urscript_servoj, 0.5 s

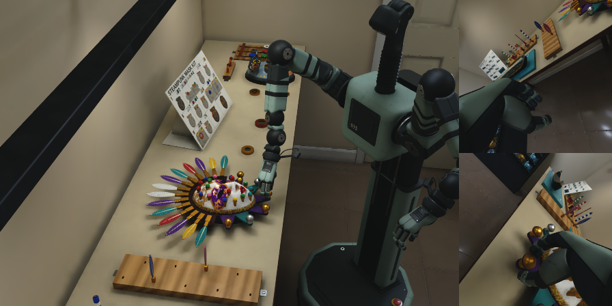R joints 131 10 15 123 -5 22 -40, 453 -89 67, 1 0 -100, 80 60 1, 37, tips 13 15 104, 20 64 105, 6 64 105, -8 34 55. L joints 158 10 -70 123 -57 -17 -49, 353 439 240, 0 0 -100, -98 18 0, 27, tips 13 -20 104, 18 -58 105, 3 -59 105, -10 -59 102. Torso joints 772. Base. Camera 1237 1048 1249, -39 -71 -59, -87 49 -1
servoj([2.2778, 0.1712, 0.2633, 2.1552, -0.0917, 0.3787, -0.6972]) # right
rq_move(137) # right
set_thumb([0.013, 0.015, 0.104]) # right
set_index([0.020, 0.064, 0.105]) # right
set_middle([0.006, 0.064, 0.105]) # right
set_ring([-0.008, 0.034, 0.055]) # right
servoj([2.7656, 0.1703, -1.2210, 2.1455, -0.9913, -0.3028, -0.8530]) # left
rq_move(171) # left
set_thumb([0.013, -0.020, 0.104]) # left
set_index([0.018, -0.058, 0.105]) # left
set_middle([0.003, -0.059, 0.105]) # left
set_ring([-0.010, -0.059, 0.102]) # left
set_torso([0.772])
set_base([0.000, 0.000, 0.0000])

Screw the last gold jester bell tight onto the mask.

servoj([2.2136, 0.2321, 0.1657, 1.9237, -0.3823, -0.1785, -1.3495]) # right
rq_move(138) # right
set_middle([0.006, 0.065, 0.105]) # right
servoj([2.7671, 0.1702, -1.2231, 2.1473, -0.9918, -0.3038, -0.8549]) # left
rq_move(172) # left
set_thumb([0.013, -0.019, 0.104]) # left
set_index([0.018, -0.059, 0.105]) # left
set_ring([-0.010, -0.059, 0.103]) # left
set_base([0.000, 0.000, -0.0003])
